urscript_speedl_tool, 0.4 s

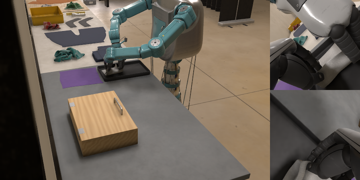R -103 830 1826, -8 97 22, 35 23 -91, 0, tips 15 41 123, 21 56 125, 4 55 124. L -182 831 1794, -8 97 22, 35 23 -91, 0, tips 16 -40 123, 22 -56 125, 4 -55 124. Base. Camera 1736, 0 48 87, 100 0 0

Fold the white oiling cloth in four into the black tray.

speedl(in_tool([0.000, 0.060, 0.046, 0.10, -0.01, 0.00]), a=5) # right
rq_move(255) # right
set_thumb([0.000, 0.000, 0.000]) # right
set_index([0.000, 0.000, 0.000]) # right
set_middle([0.000, 0.000, 0.000]) # right
speedl(in_tool([-0.001, 0.059, 0.048, 0.08, -0.01, 0.00]), a=5) # left
rq_move(255) # left
set_thumb([0.000, 0.000, 0.000]) # left
set_index([0.000, 0.000, 0.000]) # left
set_middle([0.000, 0.000, 0.000]) # left
set_base([0.000, 0.000, 0.000])
